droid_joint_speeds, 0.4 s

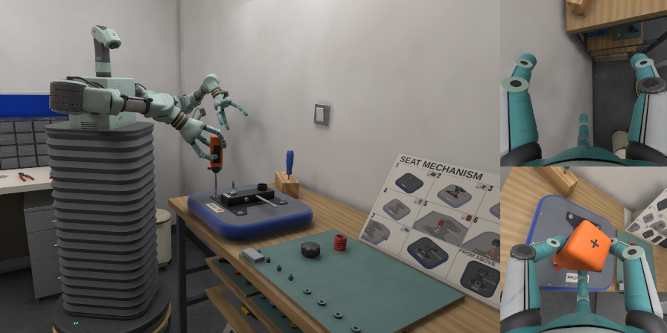R joints 104 70 -109 122 -140 49 -58, 565 -294 234, 74 26 -62, 39 -92 9, 44, tips 0 -38 146, 23 14 145, -23 11 145. L joints 62 61 -38 113 -132 103 -109, 535 305 266, 50 -31 -81, -50 -86 1, 142, tips 0 82 147, 71 -41 147, -71 -41 147. Torso joints 414. Base. Camera 768 -1505 479, -7 97 -24, 100 8 3

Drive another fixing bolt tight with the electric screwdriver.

[0.00, 0.00, 0.00, 0.00, 0.00, 0.00, 0.00, 0.79, 0.000, 0.000, 0.000, 0.000, 0.000, 0.000, 0.000, 0.000, 0.000, 0.00, 0.00, 0.00, 0.00, 0.00, 0.00, 0.00, 0.00, 0.000, 0.000, 0.000, 0.000, 0.000, 0.000, 0.000, 0.000, 0.000, 0.000, 0.000, 0.000, 0.000]
